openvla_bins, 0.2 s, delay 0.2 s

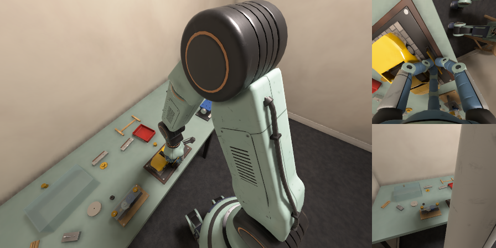R -52 175 687, 0 66 75, -9 75 -65, 1, tips 0 -9 147, 10 5 148, -6 3 147. Base. Camera 697, 0 -61 -80

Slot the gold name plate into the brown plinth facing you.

128 128 128 128 128 128 0 128 128 128 128 128 128 128 128 128 128 128 128
